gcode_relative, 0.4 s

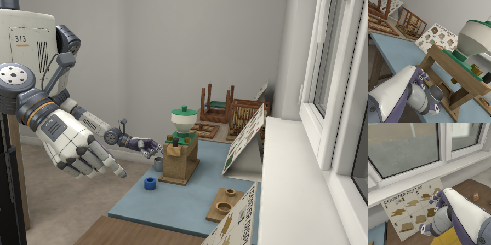R 567 -312 355, 50 50 -71, 71 -71 0, 40, tips 15 9 124, 15 85 125, 6 44 74, -10 40 66, -22 39 59. L 375 418 65, 81 -47 -36, -50 -87 0, 47, tips 15 -4 124, 15 -87 126, 6 -43 74, -10 -40 66, -21 -39 60. Base. Camera 818 -763 585, -25 93 -28, 96 27 5

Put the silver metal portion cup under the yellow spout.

T1 G91 G1 X0.0 Y0.0 Z0.0 A0.0 B0.0 C0.0 S39.6
T2 G91 G1 X14.1 Y-8.8 Z-13.3 A-0.1 B-0.1 C0.0 S39.2
T2 M100 (thumb) 0.1 -3.4 0.0
T2 M100 (index) 0.0 0.5 0.1
T2 M100 (middle) -1.0 0.0 -0.1
T2 M100 (ring) 0.0 -1.0 -0.2
T2 M100 (little) -0.3 -1.0 0.0
